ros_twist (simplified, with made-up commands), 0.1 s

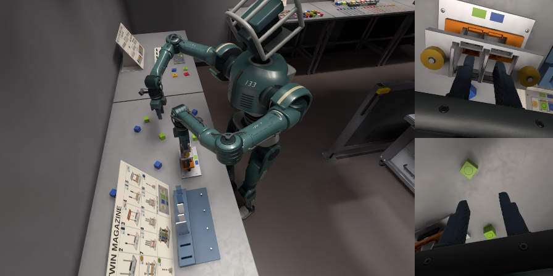R 418 -299 170, -1 0 -100, -57 -82 1, 40. L 397 -38 154, -1 1 -100, 35 94 0, 26. Base. Camera 626 581 919, -34 -58 -74, -86 51 -1

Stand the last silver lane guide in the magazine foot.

right_twist: {linear: {x: 0.000, y: 0.000, z: 0.000}, angular: {x: 0.00, y: 0.00, z: 0.00}}
right_gripper: {position: 0.040}
left_twist: {linear: {x: 0.000, y: 0.001, z: 0.029}, angular: {x: 0.00, y: 0.00, z: 0.00}}
left_gripper: {position: 0.026}
cmd_vel: {linear: {x: 0.000, y: 0.000}, angular: {z: 0.00}}
